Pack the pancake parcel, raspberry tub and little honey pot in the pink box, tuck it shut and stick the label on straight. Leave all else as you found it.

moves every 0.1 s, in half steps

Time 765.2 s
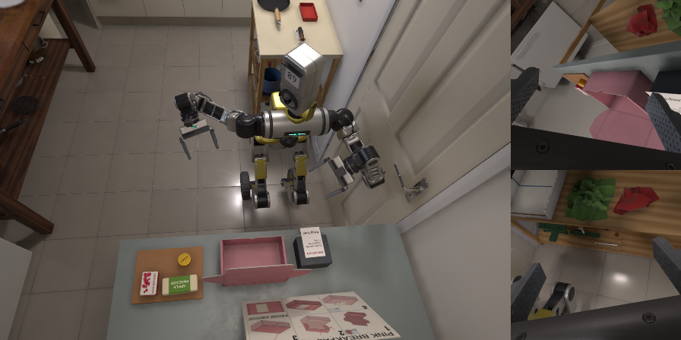C560 R463758415535568435410504456110e446774499 L576754381425562476551531420110e650783408

hold
R500496500 L500496500
R500484500e500484500 L500484500e500484500
R500470500e500468500 L500468500e500468500
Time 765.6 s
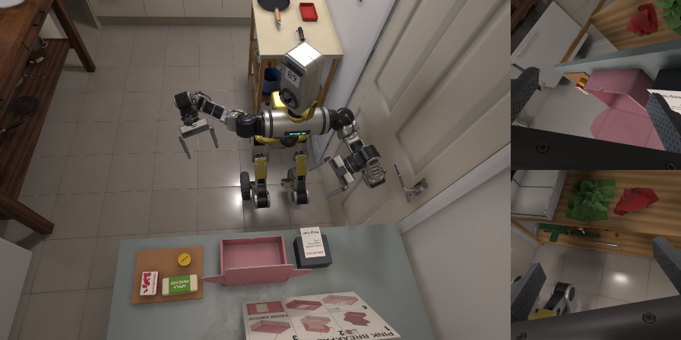C560 R463756415535568435410504456110e446773499 L576752381425562476551532420110e650782408

R500456500e498458498 L500456500e500456498
R500452500e496456496 L500454500e500454498
R500454500e498456498 L500454500e498456498
R500456500e500456500 L500456500e498456500
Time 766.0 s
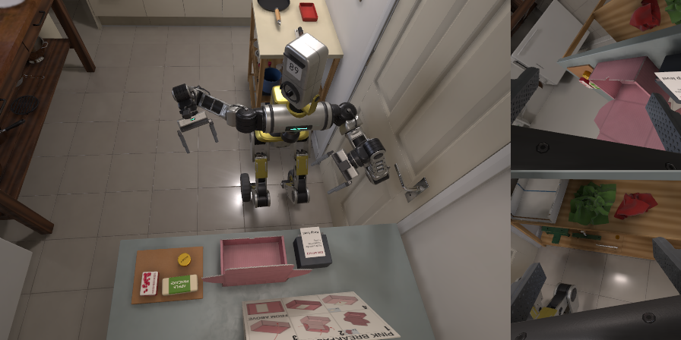C560 R463746415535568435411504456110e446763499 L576742381425562476551531420110e650772407

R500456500e500456500 L500456500e500456500
R500458500e500458500 L500458500e500458500
R500460500e500460500 L500460500e500460500
R500462500e502462502 L500462500e500462502
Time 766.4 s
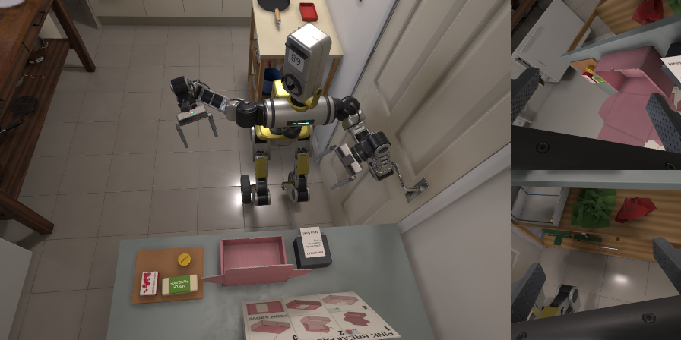C560 R463737415535568435410504456110e446754499 L576734381425562476552531420110e650763407

R500462500e502460502 L500462500e502462502
R500468500e504464504 L500466500e502464504
R500478502e504474506 L502474502e504474504
R500492504
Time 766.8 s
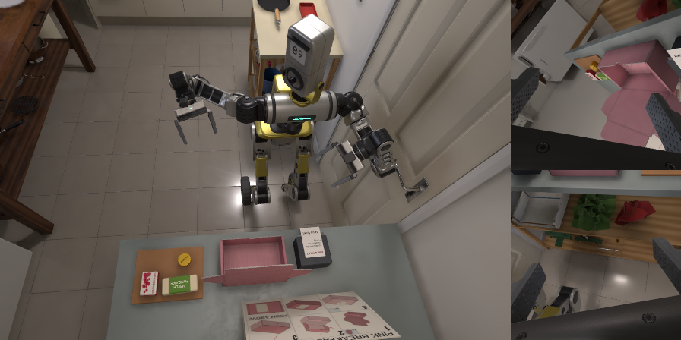C560 R463731415535568435410505456110e446747499 L576728381425562477551533420110e650756407

L504492504
hold
hold
hold
B500500498
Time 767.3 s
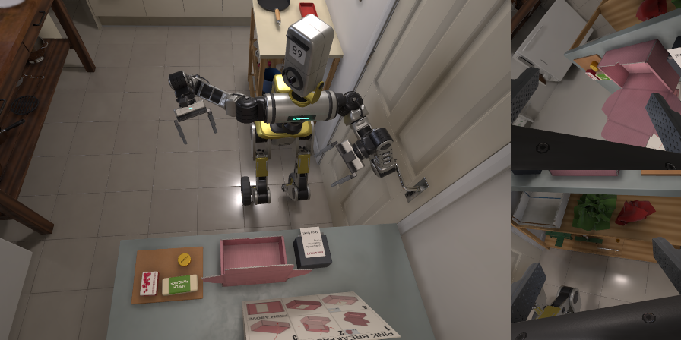C560 R463731415535568435410505456110e446747500 L575727381425562477551532420110e650756407

B500500491
B500500481
R500500500 B500500469
B500500459
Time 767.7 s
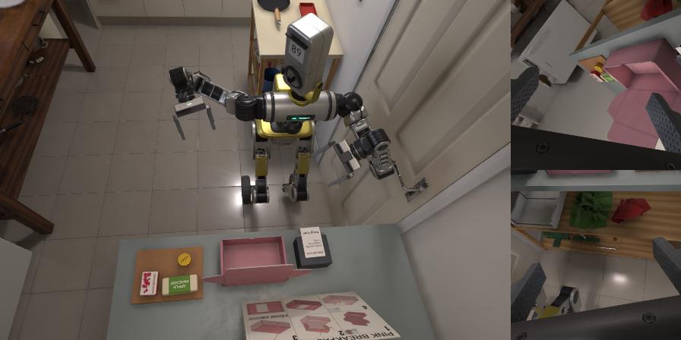C560 R460731420532568434408504460110e448747506 L571727381424562480547532418110e647756403

R500500502 L500500500 B500500450
B500500442
L498500500 B500500435
B500500429
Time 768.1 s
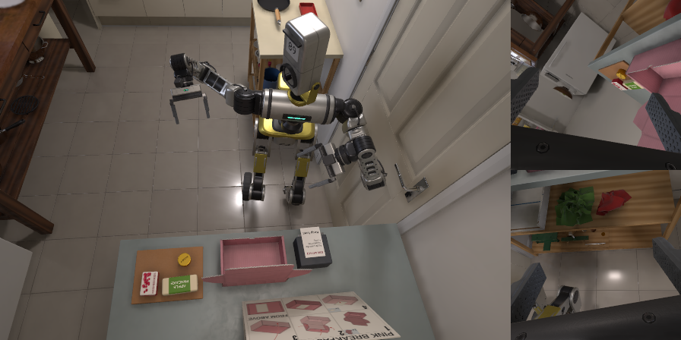C560 R453731435522568430404504474110e455747524 L558727380422562491535531412110e633756389

B500499424
R498500502 B500499421
B500500420
B500500421
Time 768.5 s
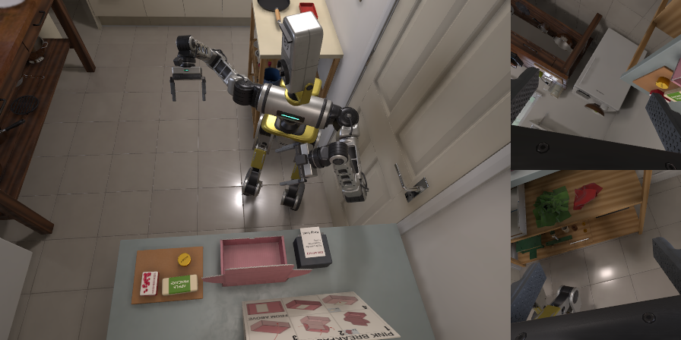C560 R446731465503568426400504500110e469747547 L532727384422562512511531406110e611756374

B500500423
B500500426
B500500430
B500500436
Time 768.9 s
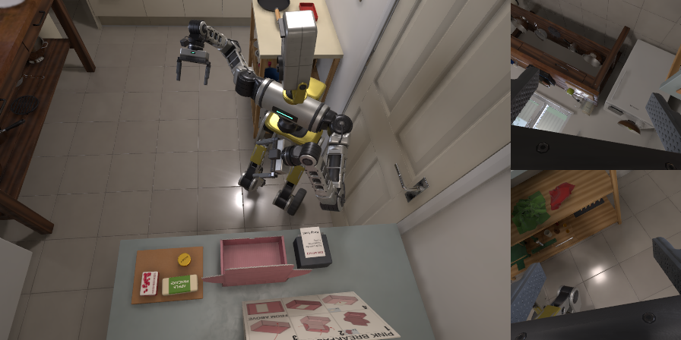C560 R447731490487568427403504522110e487747566 L513727392427562529490531406110e587756366

R500500498 B500500444
B500500452
B500500461
B500500471
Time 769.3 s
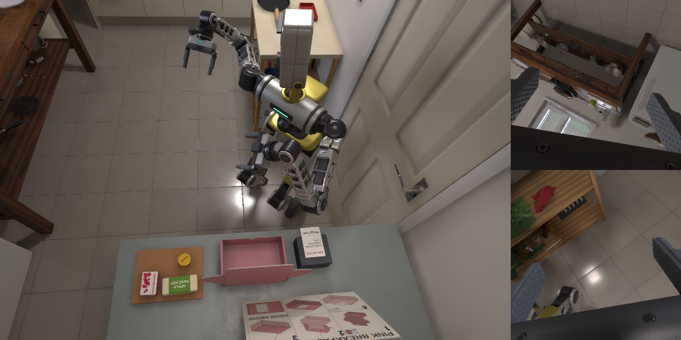C560 R450731507476568430407504536110e501747576 L501727400432562539476531408110e570756363

R500498498 B500500482
L502500498 B501500493
R500500498 B508500500
B521500501
